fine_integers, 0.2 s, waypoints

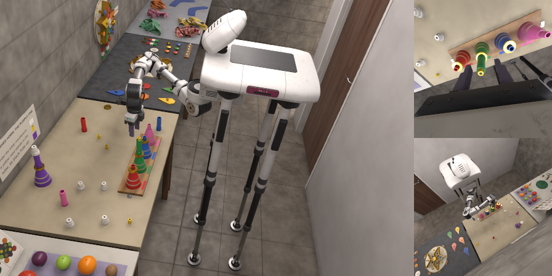R 522 166 250, 0 0 -100, -16 -99 0, 50. Base. Camera 179 1418 1301, 0 -77 -63, -99 -10 12
52225,16607,24958,31311,-2551,-12,5048,0,0,0

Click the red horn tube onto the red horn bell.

56675,13895,23801,31310,-2466,0,5048,2,15,1
